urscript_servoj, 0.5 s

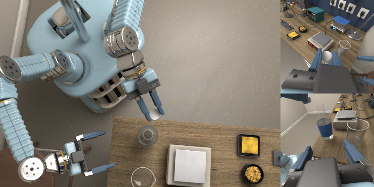R joints 16 3 4 83 48 80 -87, 505 -229 94, 37 85 -37, 92 -40 0, 94. L joints -54 15 -2 75 -54 55 45, 525 -48 196, 88 -20 -44, -23 -97 0, 30. Torso joints 246. Camera 580 -146 998, -15 13 -98, 65 76 0
servoj([0.2875, 0.0562, 0.0619, 1.4555, 0.8424, 1.3934, -1.5231]) # right
rq_move(0) # right
servoj([-0.9428, 0.2611, -0.0327, 1.3025, -0.9349, 0.9679, 0.7870]) # left
rq_move(173) # left
set_torso([0.246])

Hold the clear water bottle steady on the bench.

servoj([0.2230, 0.1277, 0.1178, 1.4776, 0.8951, 1.2964, -1.5498]) # right
servoj([-1.1271, 0.6062, -0.1050, 0.8709, -1.1182, 1.4113, 1.0356]) # left
rq_move(254) # left
